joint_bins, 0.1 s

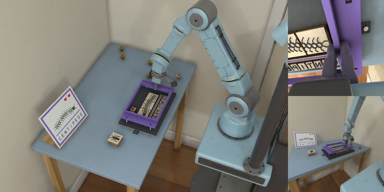R joints 15 31 6 126 -11 19 -10, 481 -71 66, 11 0 -99, 1 -100 0, 7. Torso joints 461. Base. Camera 34 1140 1331, 27 -64 -72, -92 -39 0

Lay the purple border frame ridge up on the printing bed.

127 130 127 128 128 126 129 1 128 128 128 128
